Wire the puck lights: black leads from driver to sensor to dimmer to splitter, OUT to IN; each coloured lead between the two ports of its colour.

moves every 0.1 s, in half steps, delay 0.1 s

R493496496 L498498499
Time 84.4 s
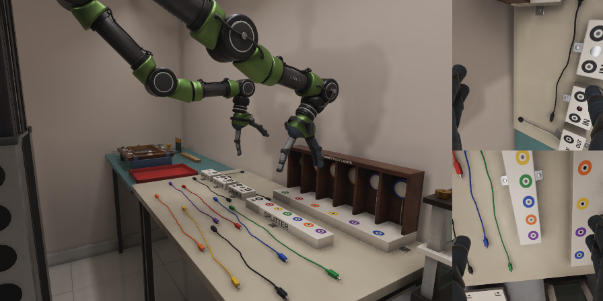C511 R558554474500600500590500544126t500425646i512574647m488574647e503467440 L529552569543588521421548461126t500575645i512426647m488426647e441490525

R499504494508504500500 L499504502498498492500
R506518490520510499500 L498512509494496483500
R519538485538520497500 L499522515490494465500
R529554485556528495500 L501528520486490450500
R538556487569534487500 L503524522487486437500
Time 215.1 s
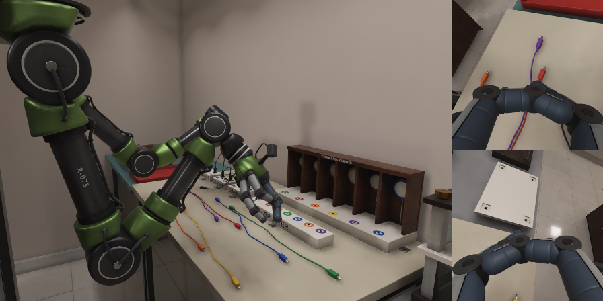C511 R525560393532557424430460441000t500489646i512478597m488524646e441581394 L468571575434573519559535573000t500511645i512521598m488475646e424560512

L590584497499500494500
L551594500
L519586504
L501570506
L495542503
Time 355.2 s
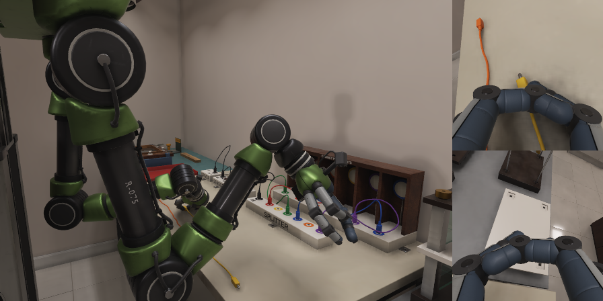C511 R554560372532557424430460440000t500489646i512478597m488525646e470581373 L464603514464557574591540514000t500508644i512521597m488488643e385582457

L503448497499500496500
L519414493494492483500
L535400490490482469500
L556404484485472456500
L571422481481468449500
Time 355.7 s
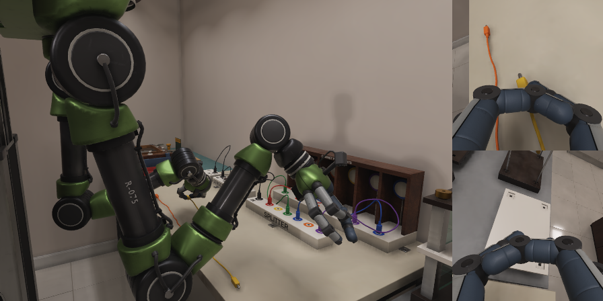C511 R554560372532557424430460440000t500489646i512478597m488525646e470581373 L468590513466563570594530518000t500508644i512521597m488488643e390583458

L581446478480468445500
L585464477478468444500
L585478475476468444500
L583484476476468442500
L581488478474468443500
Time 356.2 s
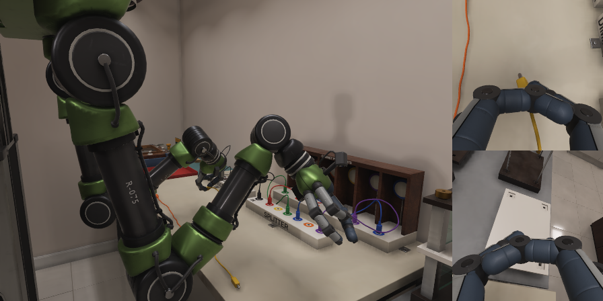C511 R554560372532557424430460440000t500489646i512478597m488525646e470581373 L488580507484586549591493541000t500508644i512521597m488488643e410582461

L581492478472470443500
L579494479470470444500
L579492479469472442500
L581492476469472442500
L583492476467474442500
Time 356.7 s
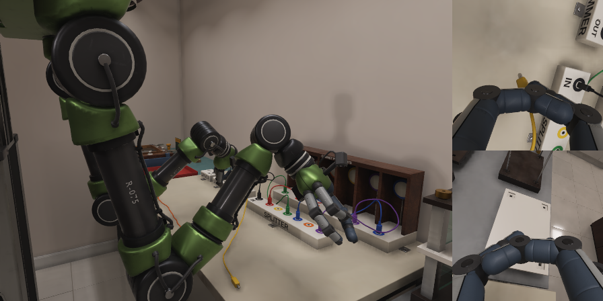C511 R554560372532557424430460440000t500489646i512478597m488525646e470581373 L505579503510595531573472562000t500508644i512521597m488488643e416581462

L586494475467476442500
L591498476466476444500
L597502476466478446500
L604508479467480448500
L603520485474486461500
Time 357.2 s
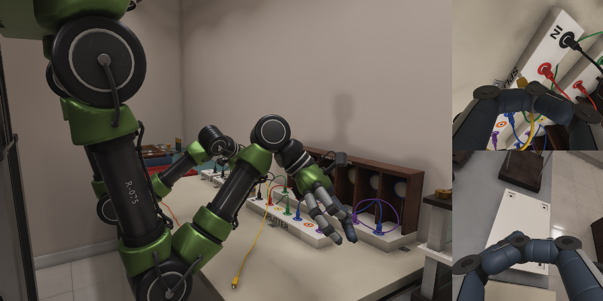C511 R554560372532557424430460440000t500489646i512478597m488525646e470581373 L525579497544589513547465581000t500508644i512521597m488488643e419581463

L595530493484492475500
L575536502493496487500
L551534508
L528524506
hold
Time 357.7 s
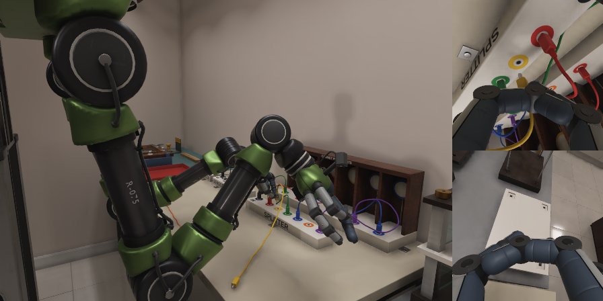C511 R554560372532557424430460440000t500489646i512478597m488525646e470581373 L543585497556582508538466586000t500508644i512521597m488488643e426579464

hold
hold
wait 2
L499504502
L497510503500500498500
L497516503497500497500
